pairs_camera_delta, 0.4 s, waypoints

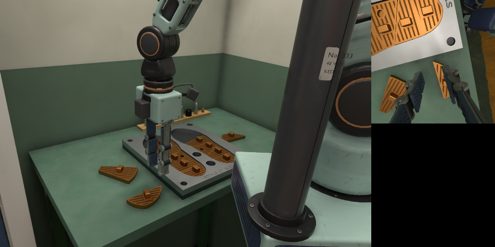R -67 93 669, -5 92 40, 62 34 -71, 36. Base. Camera 1284, 5 -92 -39

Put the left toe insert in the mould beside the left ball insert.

position x=-21 y=+27 z=-33 rotation rx=-1.1 ry=+14.7 rz=+6.8 | base forward=+0 left=+0 turn_left=+0.0
